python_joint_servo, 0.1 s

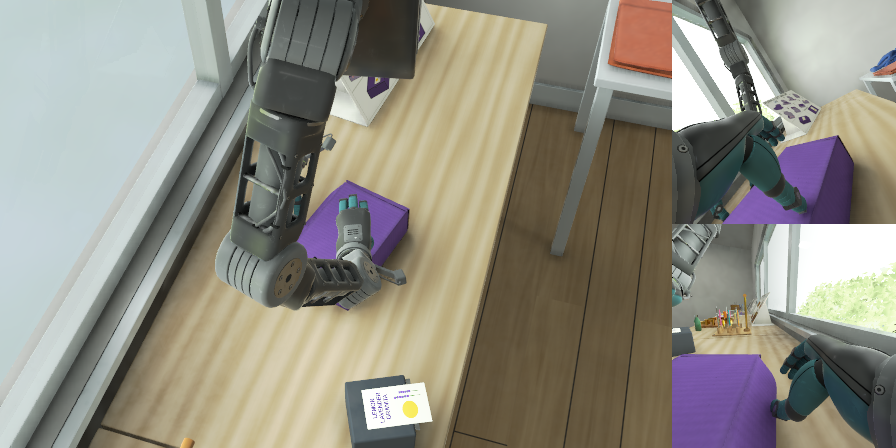R joints 14 22 -101 48 28 39 36, 163 -28 56, -23 59 -77, 67 67 31, 43, tips 15 21 124, 21 79 126, 4 79 125, -13 80 122. L joints 15 28 -124 72 57 43 -32, 2 7 117, 2 -56 -83, -17 82 -55, 87, tips 15 3 125, 21 -99 125, 4 -99 126, -12 -100 121. Torso joints 715. Base. Camera -102 1045 1455, 9 -61 -78, -99 -12 -2
right.servo_j([0.252, 0.386, -1.771, 0.839, 0.493, 0.684, 0.627])
right.gripper.move(0.043)
right.move_thumb(0.015, 0.021, 0.124)
right.move_index(0.021, 0.079, 0.126)
right.move_middle(0.004, 0.079, 0.125)
right.move_ring(-0.013, 0.080, 0.122)
left.servo_j([0.266, 0.491, -2.156, 1.263, 0.992, 0.750, -0.558])
left.gripper.move(0.087)
left.move_thumb(0.015, 0.003, 0.125)
left.move_index(0.021, -0.099, 0.125)
left.move_middle(0.004, -0.099, 0.126)
left.move_ring(-0.012, -0.100, 0.121)
torso.move(0.715)
base.move(0.000, 0.000, 0.000)

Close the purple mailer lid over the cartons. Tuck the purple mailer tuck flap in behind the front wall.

right.servo_j([0.218, 0.336, -1.748, 0.762, 0.487, 0.670, 0.561])
right.gripper.move(0.053)
right.move_thumb(0.016, 0.011, 0.125)
left.servo_j([0.257, 0.461, -2.170, 1.200, 0.968, 0.803, -0.521])
left.gripper.move(0.094)
left.move_thumb(0.015, 0.010, 0.123)
left.move_middle(0.005, -0.099, 0.126)
left.move_ring(-0.013, -0.099, 0.122)
torso.move(0.713)
